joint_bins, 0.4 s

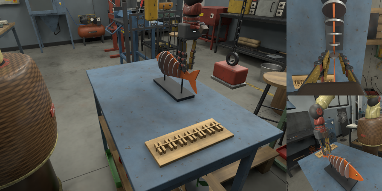R joints -5 48 18 62 1 52 -94, 770 68 170, -1 1 -100, 99 15 -1, 31. Torso joints 386. Base. Camera 375 -613 459, 23 84 -50, 96 -29 -3

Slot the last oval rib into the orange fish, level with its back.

128 134 130 125 128 122 128 35 128 128 128 128
